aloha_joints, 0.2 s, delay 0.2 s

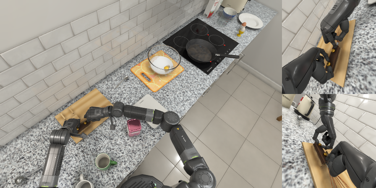R joints 80 20 -78 68 97 -30 -23, 642 50 57, 25 39 -89, 48 75 46, 0, tips 21 44 80, 17 49 125, 6 43 74, -10 40 66, -22 39 60. L joints 83 31 -72 72 76 -63 3, 632 132 47, 0 1 -100, -80 60 1, 8, tips 17 -32 107, 20 -65 108, 6 -44 66, -9 -40 59, -22 -40 53. Torso joints 272. Base. Camera 195 91 1046, 37 -37 -85, -58 -81 10
[1.457, 0.547, -1.259, 1.265, 1.332, -1.097, 0.044, 0.08, 0.017, -0.032, 0.107, 0.020, -0.065, 0.108, 0.006, -0.044, 0.066, -0.009, -0.040, 0.059, -0.022, -0.040, 0.053, 1.404, 0.350, -1.362, 1.182, 1.694, -0.523, -0.408, 0.00, 0.021, 0.044, 0.080, 0.017, 0.049, 0.125, 0.006, 0.043, 0.074, -0.010, 0.040, 0.066, -0.022, 0.039, 0.060, 0.272, 0.000, 0.000, 0.000]

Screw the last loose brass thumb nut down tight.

[1.487, 0.461, -1.339, 1.397, 0.839, -1.414, 1.101, 0.11, 0.017, -0.030, 0.106, 0.018, -0.065, 0.108, 0.006, -0.044, 0.074, -0.009, -0.040, 0.063, -0.022, -0.040, 0.058, 1.390, 0.340, -1.371, 1.163, 1.693, -0.528, -0.423, 0.00, 0.022, 0.044, 0.080, 0.017, 0.045, 0.123, 0.006, 0.043, 0.074, -0.010, 0.040, 0.067, -0.022, 0.039, 0.060, 0.272, 0.000, 0.000, 0.001]
